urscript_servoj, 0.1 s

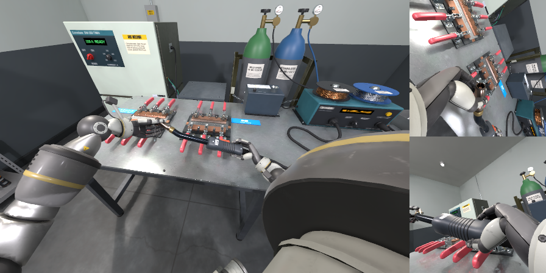R joints -23 30 24 108 -5 27 94, 456 -386 129, 78 59 -20, 57 -55 61, 34, tips 11 14 104, 17 63 105, 2 60 105, -11 56 102, -24 58 92. L joints 68 11 -51 82 -107 54 -83, 638 -166 248, -24 -97 -9, -72 12 68, 14, tips 15 -25 104, 15 -51 105, 4 -52 105, -10 -46 101, -23 -48 92. Torso joints 232. Head -36 40. Camera 193 -50 541, 62 -45 -64, -58 -81 0
servoj([-0.4030, 0.5232, 0.4116, 1.8877, -0.0795, 0.4714, 1.6478]) # right
rq_move(147) # right
set_thumb([0.011, 0.014, 0.104]) # right
set_index([0.017, 0.063, 0.105]) # right
set_middle([0.002, 0.060, 0.105]) # right
set_ring([-0.011, 0.056, 0.102]) # right
set_little([-0.024, 0.058, 0.092]) # right
servoj([1.1834, 0.1848, -0.8877, 1.4285, -1.8606, 0.9390, -1.4452]) # left
rq_move(211) # left
set_thumb([0.015, -0.025, 0.104]) # left
set_index([0.015, -0.051, 0.105]) # left
set_middle([0.004, -0.052, 0.105]) # left
set_ring([-0.010, -0.046, 0.101]) # left
set_little([-0.023, -0.048, 0.092]) # left
set_torso([0.232])
set_head([-0.6213, 0.6991])

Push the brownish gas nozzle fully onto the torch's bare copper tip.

servoj([-0.3936, 0.5253, 0.4046, 1.8900, -0.0776, 0.4760, 1.6501]) # right
rq_move(194) # right
set_thumb([0.017, 0.059, 0.084]) # right
set_index([0.017, 0.041, 0.099]) # right
set_middle([0.004, 0.048, 0.101]) # right
set_ring([-0.010, 0.053, 0.101]) # right
servoj([1.1709, 0.1812, -0.9021, 1.4479, -1.8749, 0.9355, -1.4284]) # left
rq_move(255) # left
set_thumb([0.014, -0.054, 0.091]) # left
set_index([0.016, -0.033, 0.097]) # left
set_middle([0.004, -0.040, 0.100]) # left
set_ring([-0.009, -0.044, 0.101]) # left
set_little([-0.023, -0.047, 0.092]) # left
